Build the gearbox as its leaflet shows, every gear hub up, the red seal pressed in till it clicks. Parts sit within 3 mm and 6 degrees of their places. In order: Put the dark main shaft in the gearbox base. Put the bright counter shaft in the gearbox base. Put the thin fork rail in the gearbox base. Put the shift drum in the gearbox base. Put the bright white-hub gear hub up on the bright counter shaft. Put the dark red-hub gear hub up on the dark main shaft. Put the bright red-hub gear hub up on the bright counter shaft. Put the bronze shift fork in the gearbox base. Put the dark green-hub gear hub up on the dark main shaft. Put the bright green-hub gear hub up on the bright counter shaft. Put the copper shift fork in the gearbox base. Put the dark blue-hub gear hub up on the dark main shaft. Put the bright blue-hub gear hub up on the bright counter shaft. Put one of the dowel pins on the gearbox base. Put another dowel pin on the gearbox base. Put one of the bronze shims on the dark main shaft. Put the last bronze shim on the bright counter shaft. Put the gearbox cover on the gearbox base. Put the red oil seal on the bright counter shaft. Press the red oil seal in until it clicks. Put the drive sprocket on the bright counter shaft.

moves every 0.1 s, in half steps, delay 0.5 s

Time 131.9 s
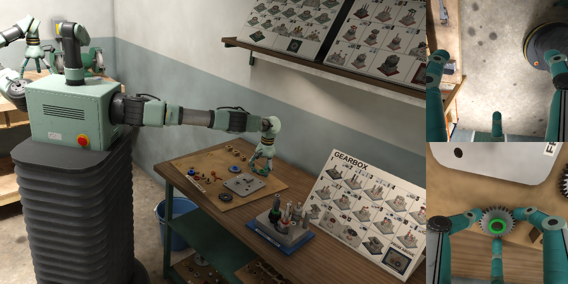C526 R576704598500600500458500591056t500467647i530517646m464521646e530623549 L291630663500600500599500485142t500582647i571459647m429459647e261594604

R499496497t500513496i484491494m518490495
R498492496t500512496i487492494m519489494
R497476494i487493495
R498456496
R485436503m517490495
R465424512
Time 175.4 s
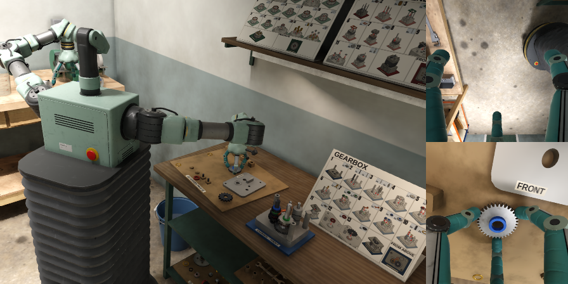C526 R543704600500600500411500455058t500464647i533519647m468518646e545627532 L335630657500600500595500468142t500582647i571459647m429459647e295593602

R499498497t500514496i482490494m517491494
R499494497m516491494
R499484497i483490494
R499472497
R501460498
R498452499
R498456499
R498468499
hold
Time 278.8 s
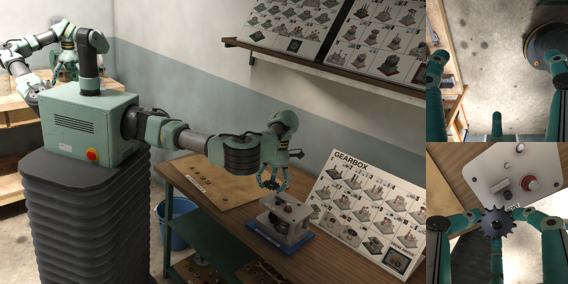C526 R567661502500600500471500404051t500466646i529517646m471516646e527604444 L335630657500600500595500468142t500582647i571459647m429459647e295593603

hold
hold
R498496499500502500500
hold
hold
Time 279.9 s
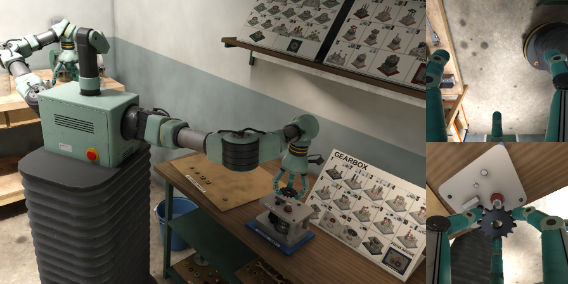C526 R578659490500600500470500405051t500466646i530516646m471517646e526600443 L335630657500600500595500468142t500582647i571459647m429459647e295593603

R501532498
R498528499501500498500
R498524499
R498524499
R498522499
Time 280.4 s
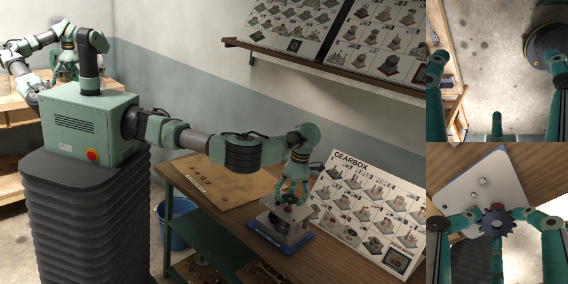C526 R581667491500600500470500405051t500466646i530516646m471517646e528603445 L335630657500600500595500468142t500582647i571459647m429459647e295593603

R498522499
R498516499
hold
hold
hold
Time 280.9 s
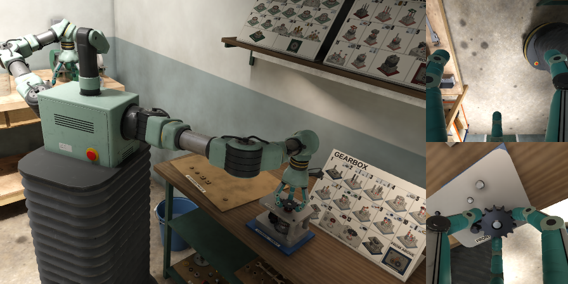C526 R581673491500600500470500405051t500466646i530516646m471517646e528606445 L335630657500600500595500468142t500582647i571459647m429459647e295593603

Rt500512496i483491494m515490495
hold
Rt500509497i487493496m512493496
R498496499500498500500t500503499i496497499m504498499
Rt500499500i501500500m500501500
Rt500498500i502501500m499502500
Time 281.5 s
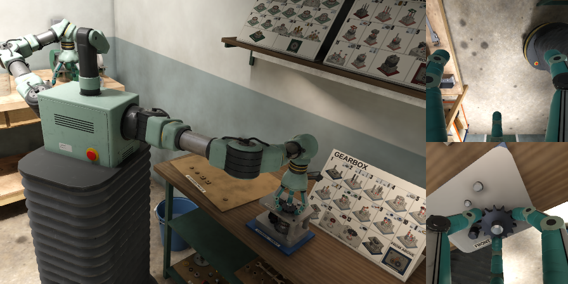C526 R581676491500600500470500405051t500466646i530516646m471517646e529607445 L335630657500600500595500468142t500582647i571459647m429459647e295593603

R498496499500500500500t500497500i503501500m498502500
R498494499500502500500
R498486499t500499500
R498466499i501501500m498501500
R498442496
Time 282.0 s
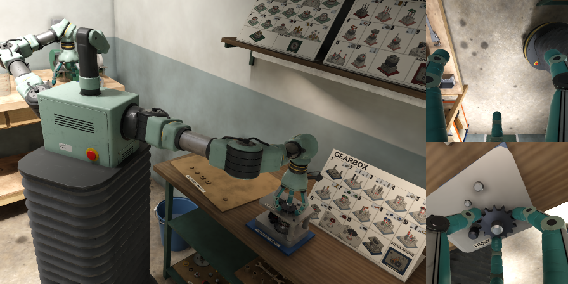C526 R581676491500600500471500404053t500465646i530517647m470517647e529607445 L335630657500600500595500468142t500582647i571459647m429459647e295593603

R498422496t500499501e496476500
R495408492e494472499
R484406479
R472412460
R457434435
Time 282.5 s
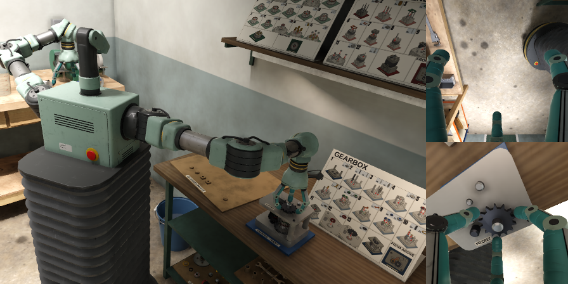C526 R581673491500600500470500405059t500462646i533518647m468519647e529606445 L335630657500600500595500468142t500582647i571459647m429459647e295593603

R442454417
R436472404e421480433
R431482399e417490433
R437488410
R447490425
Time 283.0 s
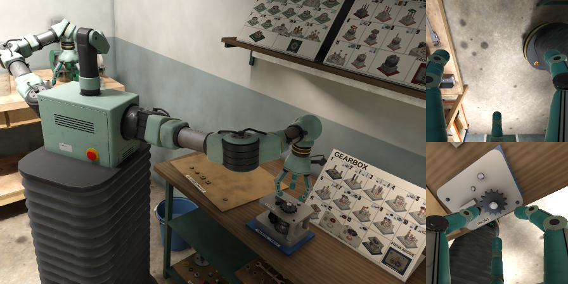C526 R580659489500600500470500405061t500461647i533519647m467519647e526601443 L335630657500600500595500468142t500582647i571459647m429459647e295593603

R465494449
hold
hold
hold
hold
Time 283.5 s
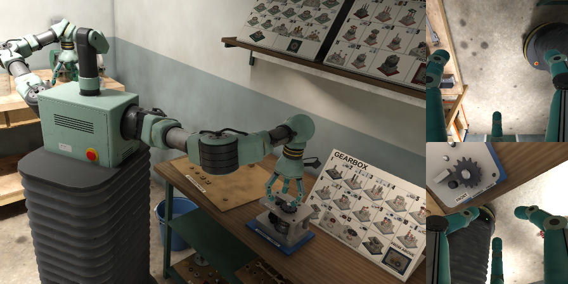C526 R568652471500600500470500405061t500461647i533519647m467519647e512597431 L335630656500600500595500468142t500582647i571459647m429459647e295593603

hold
hold
hold
hold
hold
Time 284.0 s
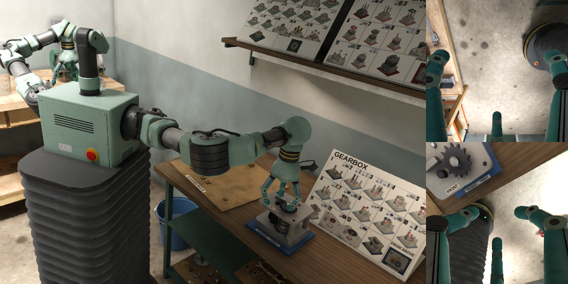C526 R565652466500600500470500405061t500461647i533519647m467519647e506596428 L335630657500600500595500468142t500582647i571459647m429459647e295593603

hold
hold
hold
hold
hold
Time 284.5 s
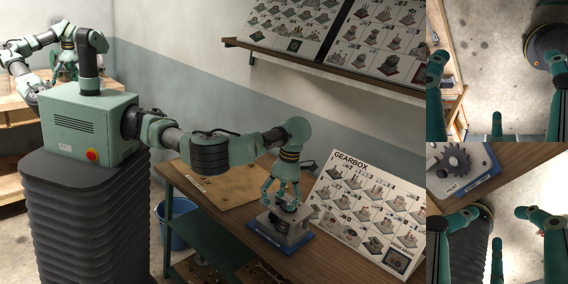C526 R565652466500600500470500405061t500461647i533519647m467519647e506596428 L335630657500600500595500468142t500582647i571459647m429459647e295593603

hold
hold
hold
hold
hold
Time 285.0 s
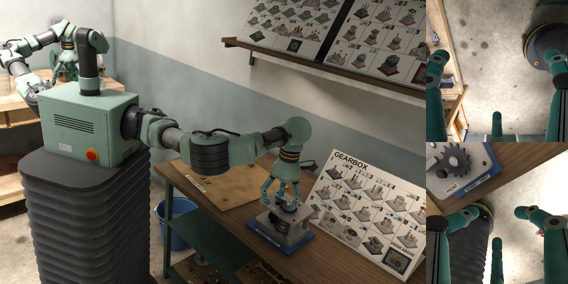C526 R565652466500600500470500405061t500461647i533519647m467519647e506596428 L335630657500600500595500468142t500582647i571459647m429459647e295593603

done
